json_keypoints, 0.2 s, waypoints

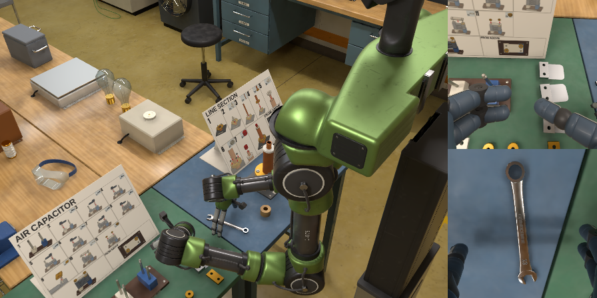R 484 32 914, 0 0 -100, -23 97 0, 126, tips 0 -74 146, 12 73 147, -12 73 147. L 470 318 1087, 65 -5 -76, -9 -100 -1, 23, tips 0 21 129, 12 -20 131, -12 -20 130. Base. Camera -252 811 2200, 51 -55 -66, -75 -66 -4
{"right": {"points": [483.1, 31.9, 1033.8, 500.7, -39.3, 914.0, 466.6, 102.8, 913.7], "thumb": [0.0, -73.7, 146.0], "index": [11.5, 72.7, 146.8], "middle": [-11.5, 72.6, 146.8]}, "left": {"points": [392.5, 323.7, 1177.9, 468.1, 295.9, 1086.3, 472.0, 339.1, 1086.8], "thumb": [0.0, 20.7, 129.0], "index": [11.5, -19.6, 130.7], "middle": [-11.5, -20.0, 130.4]}, "base": [0.0, 0.0, 0.000]}

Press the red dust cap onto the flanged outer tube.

{"right": {"points": [494.3, 17.2, 1043.1, 506.8, -45.9, 923.3, 476.9, 78.5, 923.0], "thumb": [0.0, -63.5, 145.8], "index": [11.5, 60.7, 146.8], "middle": [-11.5, 61.6, 146.7]}, "left": {"points": [392.7, 323.7, 1177.9, 468.2, 296.0, 1086.3, 472.2, 339.1, 1086.7], "thumb": [0.0, 20.1, 128.9], "index": [11.5, -19.2, 130.5], "middle": [-11.5, -19.6, 130.8]}, "base": [0.0, -0.1, 0.000]}
